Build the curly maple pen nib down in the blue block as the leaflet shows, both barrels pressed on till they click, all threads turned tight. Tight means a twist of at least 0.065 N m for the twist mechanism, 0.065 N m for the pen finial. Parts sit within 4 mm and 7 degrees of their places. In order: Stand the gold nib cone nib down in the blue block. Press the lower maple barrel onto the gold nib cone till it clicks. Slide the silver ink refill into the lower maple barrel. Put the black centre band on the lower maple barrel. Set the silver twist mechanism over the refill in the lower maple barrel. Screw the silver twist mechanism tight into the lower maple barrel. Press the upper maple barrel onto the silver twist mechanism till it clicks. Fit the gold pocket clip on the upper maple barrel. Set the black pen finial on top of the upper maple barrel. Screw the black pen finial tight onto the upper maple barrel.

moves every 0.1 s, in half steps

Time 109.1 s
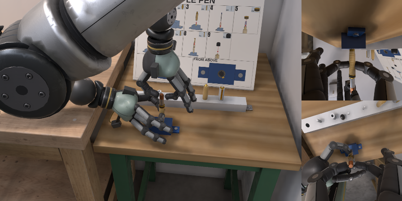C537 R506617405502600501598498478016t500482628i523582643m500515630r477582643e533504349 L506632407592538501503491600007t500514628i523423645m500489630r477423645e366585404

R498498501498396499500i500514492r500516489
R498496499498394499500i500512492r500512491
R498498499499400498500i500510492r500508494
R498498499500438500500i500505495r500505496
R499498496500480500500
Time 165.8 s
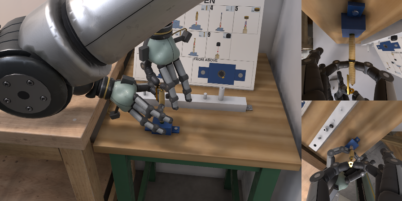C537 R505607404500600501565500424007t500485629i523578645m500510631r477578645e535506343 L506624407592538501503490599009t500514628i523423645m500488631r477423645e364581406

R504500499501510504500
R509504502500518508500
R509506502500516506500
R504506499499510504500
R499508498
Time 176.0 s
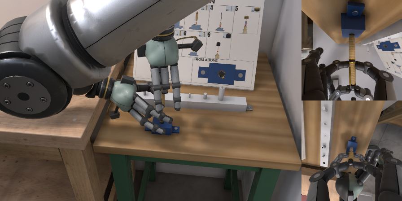C537 R506608405500600502516502401008t500484629i523578645m500509631r477578645e536508342 L506624407592538501503490599009t500515629i523423645m500488630r477423645e364581406

R499508498500486500500
R499506498499450498500t500498500m500501500
R499504496499412498500m500502501
R499502498499396498500t500494501i500502499m500506501r500502499
R499500498499392498500i500513493m500507501r500512493e490480503
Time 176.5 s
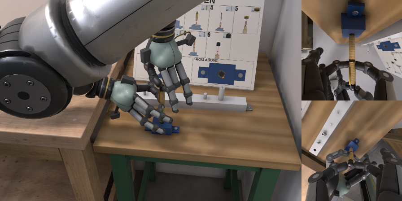C537 R506609405501600501567501425014t500481629i523578645m500513631r477579645e535506343 L506624407592538501503490599009t500515629i523423645m500488630r477423645e364581406

R498498501502394499500i500516491m500505500r500514492
R498496501502394499500t500501500i500515491m500502500r500514492
R498496501499392498500t500503500i500512491r500511492
R498498499499394498500i500509493m500499500r500510492
R498498501501392498500i500506495
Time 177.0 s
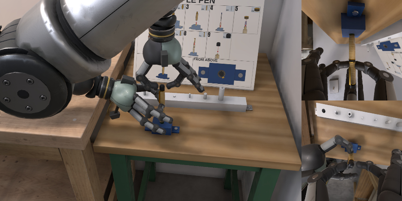C537 R506609405500600501598499517019t500480629i523599633m500517631r477598633e532502344 L506624407592538501503490599009t500515629i523423645m500488630r477423645e364581406

R498498501502400499500i500504497
R498498499500440500500r500502498
R497498497500480500500
R498498499
hold
Rt500502500m500498500
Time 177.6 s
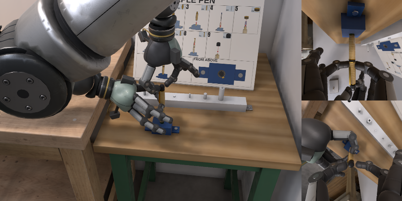C537 R506609406500600502579499561018t500481630i523602629m500516631r477602629e531500344 L506624407592538501503490599009t500515629i523423645m500488630r477423645e364581406

Rt500505500m500495500
Rm500495500
Rt500505499m500495499
Rt500500499m500498499
Rt500502497i500498501m500494496r500499502
Rt500505496i500495504m500491494r500496503
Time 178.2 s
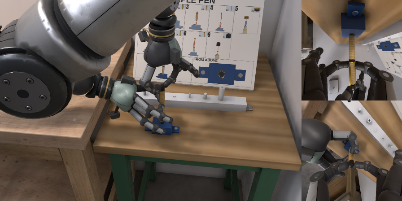C537 R506609406500600502580499561010t500484629i523601631m500512630r477602629e531500344 L506624407592538501503490599009t500515629i523423645m500488630r477423645e364581406

Rt500506496i500494505m500490494r500494505
R498498499500506500500t500506497i500494505m500490495r500494505
R497498497500546500500i500494505r500494505
R499496496500588500500i500493505r500493505
R499496496500604500500i500493504r500493504
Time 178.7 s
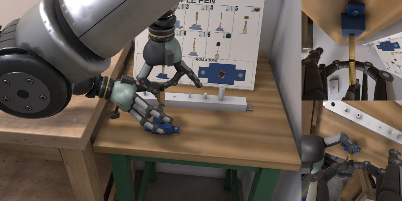C537 R506609406500600502598499521009t500485629i523591638m500511630r477592637e532502344 L506624407592538501503490599009t500515629i523423645m500488630r477423645e364581406

R498498499501608502500i500493504r500493504
R497498497501610502500i500493504r500493504e506512500 Lt500485491
R497498497501610502500i500493504r500494504
R495498497498610501500i500493504r500494503
R498498499498608501500r500494503
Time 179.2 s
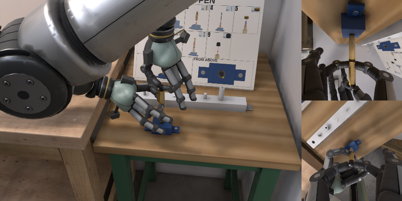C537 R506609405500600501567501426009t500485629i523581644m500511630r477582643e535506344 L506624407592538501503490599009t500515629i523423645m500488630r477423645e364581406

R498498499501608502500r500494503
R498498499501600502500
R498498499500562500500
R498498499500522500500
hold
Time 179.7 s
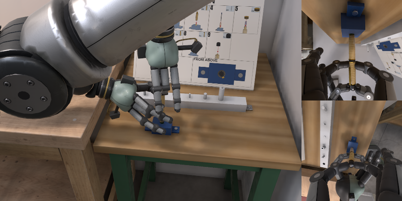C537 R506609406500600502515502401009t500485629i523579645m500511630r477577645e536509343 L506624407592538501503491600009t500515629i523423645m500488630r477423645e364581406

hold
R498498499500498500500t500505498m500493497
R498496499500496500500t500502499m500497499
R498496499500494500500t500499500m500501500
R499498498500486500500
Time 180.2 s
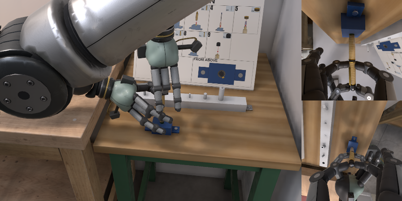C537 R506609406500600501519501402011t500484629i523579645m500513631r477577645e536509343 L506624407592538501503491600009t500515629i523423645m500488630r477423645e364581406

R499498498501452498500
R499498498501414498500t500499500m500500499
R499498498499398498500t500497499m500502499
R499498498499392498500t500497500
R498498499502392499500m500502500e489482503
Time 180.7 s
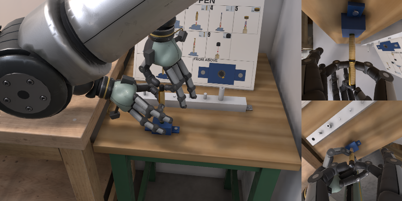C537 R506609406500600501586500449016t500481629i523579645m500515630r477577645e535506344 L506624407592538501503490600009t500515629i523423645m500488630r477423645e364581406

R498498499500394500500t500500501i500507496m500502500r500507497
R499498498499394498500i500513492r500516492
R499498498501394498500t500501500i500517489r500519488
R499498498501392498500i500513491m500500501r500514490
R498498499502400499500i500510493r500508493
